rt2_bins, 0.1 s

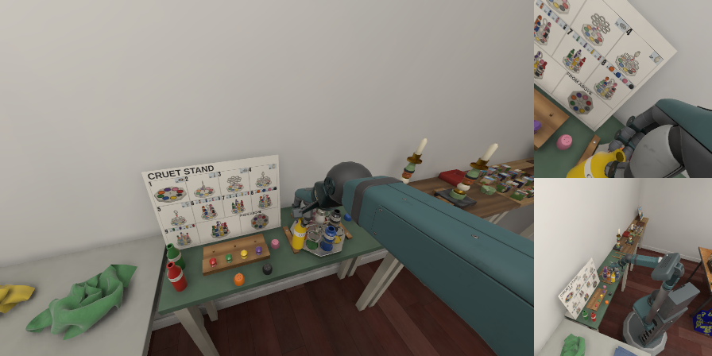R 385 291 186, 0 1 -100, 77 64 0, 10, tips 16 35 124, 25 59 125, 6 60 126. Base. Camera 19 214 571, 74 38 -55, 46 -89 0

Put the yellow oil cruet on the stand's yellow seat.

0 139 117 137 128 128 118 255 128 128 128 128 128 128 128 128 128 128 128 128
